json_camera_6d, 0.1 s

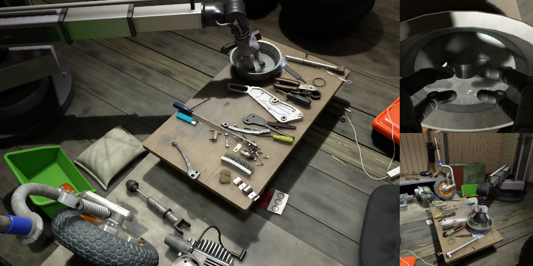R 198 -248 1492, 36 52 77, -27 -74 62, 27, tips 18 -22 131, 18 21 130, -18 22 130, -18 -21 131. Camera 1033, -8 -63 -78
{"arm": {"position": [0.198, -0.248, 1.492], "rotation": [-0.895, 0.429, 0.122, -0.269, -0.736, 0.622], "gripper": 0.027, "thumb": [0.018, -0.022, 0.131], "index": [0.018, 0.021, 0.130], "middle": [-0.018, 0.022, 0.130], "ring": [-0.018, -0.021, 0.131]}}

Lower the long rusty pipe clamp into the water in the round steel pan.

{"arm": {"position": [0.198, -0.248, 1.492], "rotation": [-0.895, 0.428, 0.121, -0.269, -0.736, 0.621], "gripper": 0.027, "thumb": [0.018, -0.022, 0.131], "index": [0.018, 0.022, 0.130], "middle": [-0.018, 0.022, 0.131], "ring": [-0.018, -0.021, 0.131]}}
